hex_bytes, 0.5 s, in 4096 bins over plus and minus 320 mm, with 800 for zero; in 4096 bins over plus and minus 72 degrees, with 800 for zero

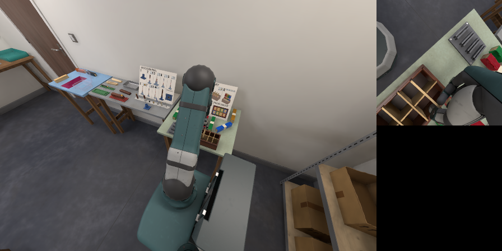R 133 711 569, 58 80 -15, -73 59 33, 0, tips 19 47 119, 18 59 108, 6 43 74. Base. Head -64 50. Camera 855, 0 77 64, 100 0 0

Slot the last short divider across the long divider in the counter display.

80081E81C802813818FFF800800800800800800800800800800800800800800
